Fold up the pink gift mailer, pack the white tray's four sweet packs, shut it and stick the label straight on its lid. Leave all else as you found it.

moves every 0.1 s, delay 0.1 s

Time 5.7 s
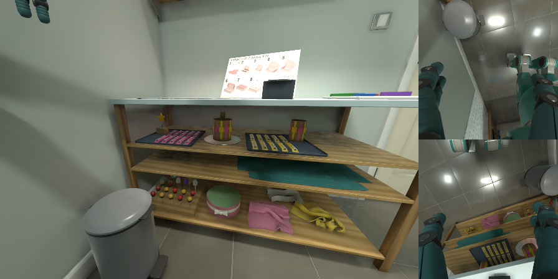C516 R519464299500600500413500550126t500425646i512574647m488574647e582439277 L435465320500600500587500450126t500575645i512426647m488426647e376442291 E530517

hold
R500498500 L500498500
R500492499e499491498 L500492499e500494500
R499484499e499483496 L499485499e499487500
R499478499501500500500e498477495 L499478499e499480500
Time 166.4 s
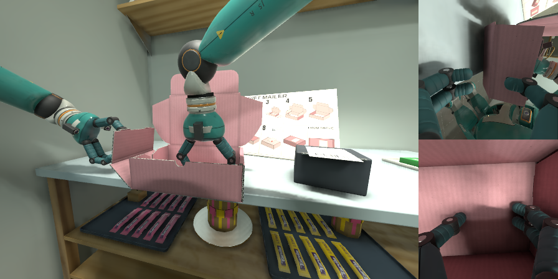C507 R498533333507598520598497478069t500458644i512543647m488544645e552441291 L439521345586549489548413489043t500531630i512470630m488471630e374458287 E514508

L503501501
L512501500499501498500m500499500
L521500499499501496500i500499500
L525500498498501494500m500499500
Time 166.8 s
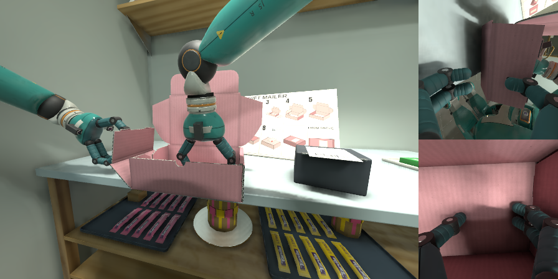C507 R498533333507598520598497478069t500458644i512543647m488544645e552442291 L444521345588547487546412489044t500531630i512470631m488470630e375459289 E514508

L525499498498500494500
L523499498499500496500
L521498497500500497500
L520497498
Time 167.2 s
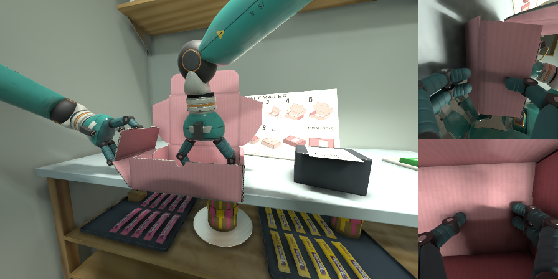C507 R498533333507598520598497478069t500458644i512543647m488544645e552441291 L453520343590541486540409491045t500531630i512469631m488470630e376460290 E514508

L518497498t500501500
L518497498
L517498498499500501500
L515499498500500504500
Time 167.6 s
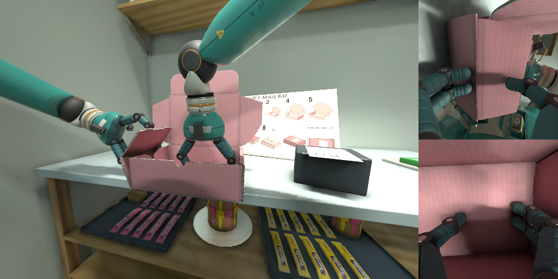C507 R498533333507598520597497478069t500458644i512543647m488544645e552442291 L460518341591540487539409491045t500532629i512469631m488470630e376460291 E514508

L512500499502500509500t500499500i500501500m500501501
L508502500504499514500e501486497
L506504500505498518500t500498500m500500501e501486497
L505505501506498520500i500502500m500501501e502487498
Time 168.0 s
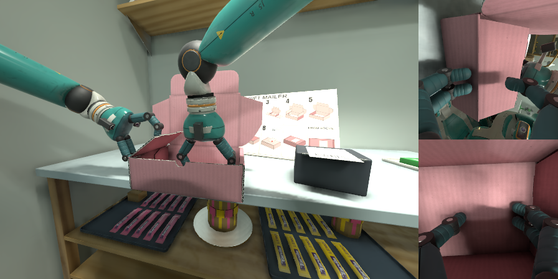C507 R498533333507598520597497478069t500458644i512543647m488544645e552442291 L465519340581558490556419487044t500531629i512470631m488470630e377456291 E514508

L504506501506497520500i500501500e503490500
L504505501507497520500
L504505501508497519500m500502500
L503506502508497519500
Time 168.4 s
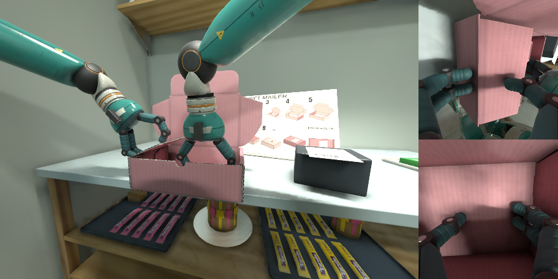C507 R498533333507598520597497478069t500458644i512543647m488544645e552442291 L466521340561579500578440481042t500530629i512471631m488470631e379451291 E514508

L503507502508497519500i500501500
L503507502509497520500
L502507501509497520500t500499501
L501509501509498520500
